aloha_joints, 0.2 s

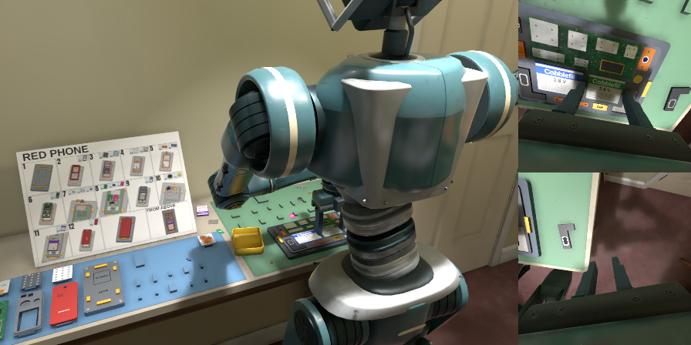R joints 85 79 -122 133 -118 64 37, 269 -308 81, 0 0 -100, 40 -92 0, 27. L joints 43 3 -86 97 44 -95 90, 279 -77 28, 0 0 -100, 1 -100 0, 66. Torso joints 473. Base. Camera -518 461 656, 84 -34 -44, -37 -93 0
[0.758, 0.047, -1.505, 1.690, 0.760, -1.665, 1.579, 0.60, 1.476, 1.386, -2.135, 2.319, -2.068, 1.116, 0.639, 0.24, 0.473, 0.000, 0.000, 0.000]

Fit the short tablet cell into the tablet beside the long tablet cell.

[0.765, 0.048, -1.497, 1.706, 0.768, -1.681, 1.585, 0.69, 1.477, 1.370, -2.126, 2.330, -2.064, 1.130, 0.680, 0.24, 0.473, 0.000, 0.000, 0.000]
